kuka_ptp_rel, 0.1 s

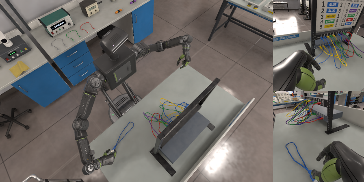R joints 46 57 -37 45 -65 98 128, 427 -430 103, -44 45 -77, 71 70 1, 14, tips 15 26 124, 15 67 125, 7 43 75, -10 40 66, -21 39 60. L joints -7 57 48 103 105 -98 10, 331 419 285, -11 -63 -77, -99 17 0, 15, tips 15 -26 124, 15 -67 125, 6 -44 74, -10 -40 66, -21 -39 59. Torso joints 446. Base. Camera 736 -361 1322, -40 30 -87, 67 74 -6

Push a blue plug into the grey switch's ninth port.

R: PTP_REL {A1 -2.44, A2 1.03, A3 0.88, A4 1.38, A5 1.28, A6 -2.46, A7 0.97}
R: GRIP(14.4)
L: GRIP(14.5)
